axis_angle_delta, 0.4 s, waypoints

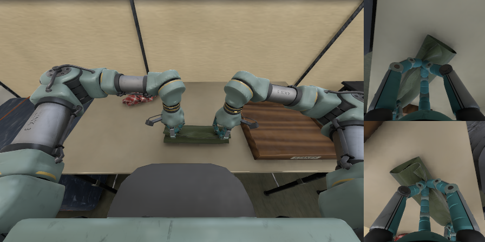R 406 -175 80, 0 0 -100, -48 88 0, 0, tips 0 -4 148, 11 7 147, -6 5 148. L 413 35 81, 0 0 -100, 52 85 0, 1, tips 0 3 146, 11 -8 146, -9 -5 145. Base. Head 0 50. Camera 103 -1 528, 64 0 -77, 0 -100 0

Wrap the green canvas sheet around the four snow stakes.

right position: -1.3 0.0 -2.2; rotation: 0.50 0.85 0.17 0.2; gripper: 0.3; thumb: 0.0 1.5 -0.8; index: -1.5 -0.9 -0.9; middle: 1.7 -1.2 -1.1
left position: -1.2 0.0 -2.2; rotation: -0.13 0.95 -0.28 0.2; gripper: 0.0; thumb: 0.0 -1.0 -0.6; index: -1.2 0.8 -0.7; middle: 1.0 0.6 -0.6
base: 0.0 0.0 0.0
